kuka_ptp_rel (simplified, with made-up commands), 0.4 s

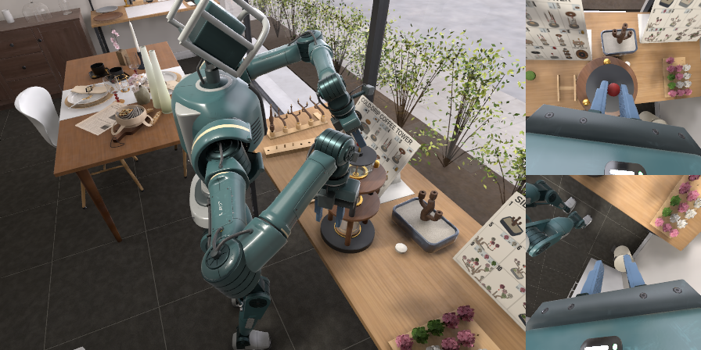R joints 103 94 -77 133 -72 110 -17, 269 -369 432, 0 0 -100, 85 -53 0, 36. L joints 105 2 -89 98 -103 92 94, 437 -83 432, 47 -1 -88, -2 -100 0, 21. Torso joints 495. Base. Camera 97 -899 1053, 4 75 -66, 99 -11 -7

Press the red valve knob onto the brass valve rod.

L: PTP_REL {A1 -0.68, A2 0.10, A3 -0.67, A4 0.40, A5 -0.76, A6 -0.52, A7 0.41}
L: GRIP(12.0)
